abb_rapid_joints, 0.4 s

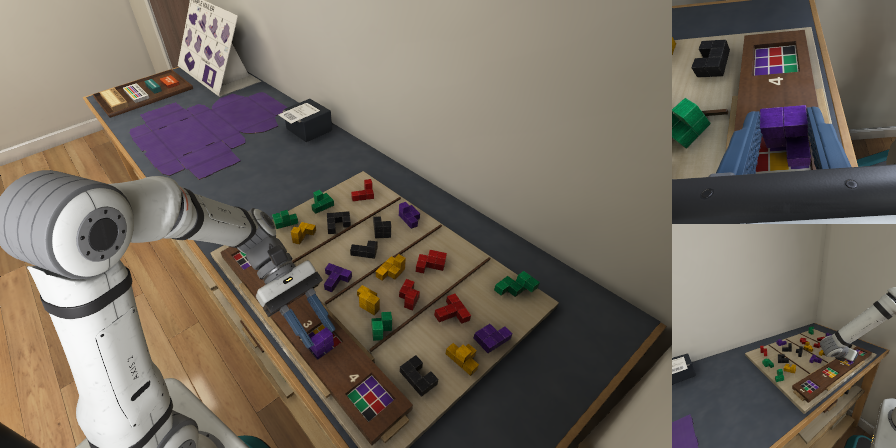R joints -16 8 132 -49 84 146, 357 -89 79, -21 -84 -50, -97 24 0, 37. Torso joints 289. Camera 88 -397 725, 54 49 -69, 62 -78 -6
MoveAbsJ [-16.0,7.7,132.5,-49.0,83.7,146.0], vmax, fine, tool0;
g_MoveTo 36.8;
Set_torso [289.4];

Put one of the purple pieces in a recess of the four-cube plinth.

MoveAbsJ [-16.1,8.8,133.5,-49.3,82.2,148.1], vmax, fine, tool0;
g_MoveTo 27.0;
